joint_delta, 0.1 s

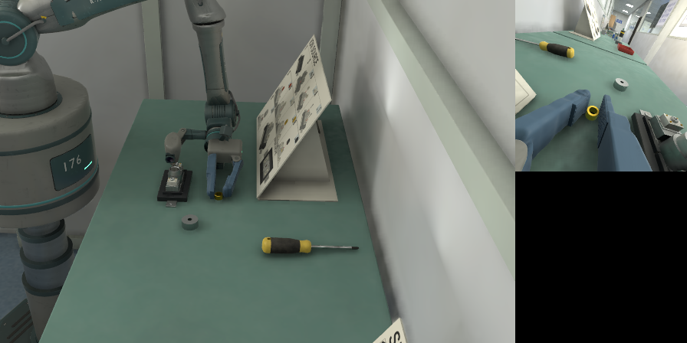R joints -38 67 107 -74 71 -8, 501 81 842, 39 -85 -35, -91 -42 2, 19. Torso joints 246. Camera 1051 -894 1601, -35 77 -53, 90 43 3

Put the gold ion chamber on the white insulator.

R500497505493502509495
